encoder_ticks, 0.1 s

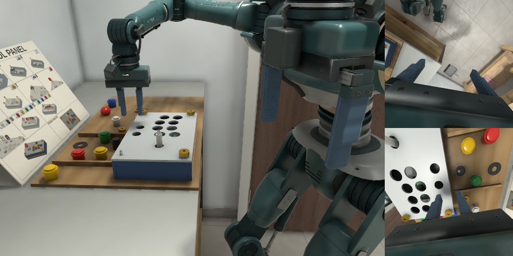R joints 102 49 -108 103 -84 80 -20, 462 -231 106, -1 0 -100, 95 -32 -1, 34. L joints 106 71 -78 124 -70 109 -123, 335 289 256, 0 0 -100, 0 100 0, 110. Torso joints 407. Base. Camera 546 537 401, -29 -86 -42, -95 32 -1
3212,2608,824,3214,1098,2963,1820,34,3258,2852,1156,3453,1255,3288,647,110,407,0,0,2048

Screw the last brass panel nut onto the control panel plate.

3189,2648,810,3152,1084,2947,1522,34,3258,2851,1156,3452,1255,3289,647,110,406,0,0,2048
